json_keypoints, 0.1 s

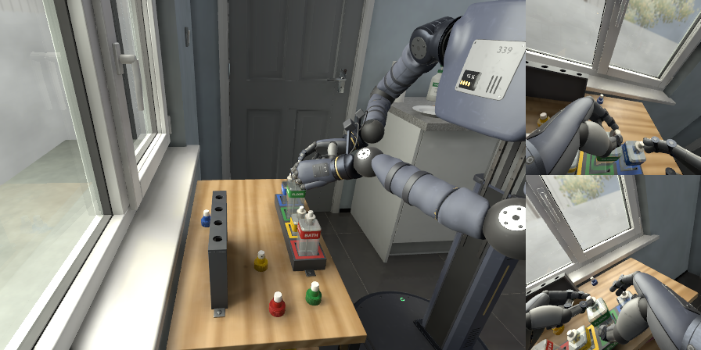R 401 -225 177, 66 49 -57, 60 -80 1, 63, tips 14 7 124, 24 85 126, 6 86 125, -10 40 66, -21 39 60. L 461 -189 179, 2 -82 -57, -100 -3 0, 1, tips 15 -34 124, 16 -56 125, 7 -45 63, -10 -42 57, -22 -42 51. Camera 776 546 556, -25 -86 -44, -97 26 3
{"right": {"points": [322.1, -283.2, 245.5, 376.4, -191.4, 176.5, 426.1, -258.1, 177.0], "thumb": [14.4, 7.4, 124.2], "index": [23.9, 85.5, 125.7], "middle": [6.3, 85.6, 125.4], "ring": [-9.6, 40.0, 65.5], "little": [-21.5, 39.2, 59.6]}, "left": {"points": [458.6, -90.5, 247.4, 450.6, -189.1, 178.6, 471.9, -188.6, 178.7], "thumb": [15.3, -34.2, 124.1], "index": [16.1, -56.2, 125.0], "middle": [6.9, -44.9, 62.8], "ring": [-10.4, -42.2, 56.6], "little": [-21.9, -41.8, 51.3]}}

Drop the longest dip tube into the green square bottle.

{"right": {"points": [322.1, -283.2, 245.5, 376.1, -191.1, 176.6, 426.2, -258.3, 177.0], "thumb": [14.5, 7.5, 124.2], "index": [23.9, 85.5, 125.6], "middle": [6.2, 85.8, 125.5], "ring": [-9.6, 40.0, 65.6], "little": [-21.3, 39.3, 59.7]}, "left": {"points": [458.5, -90.4, 244.9, 451.3, -189.0, 176.1, 471.2, -188.4, 176.1], "thumb": [16.3, -45.5, 120.3], "index": [17.9, -45.6, 121.1], "middle": [6.8, -44.8, 62.6], "ring": [-10.6, -42.4, 56.4], "little": [-21.5, -41.8, 51.2]}}
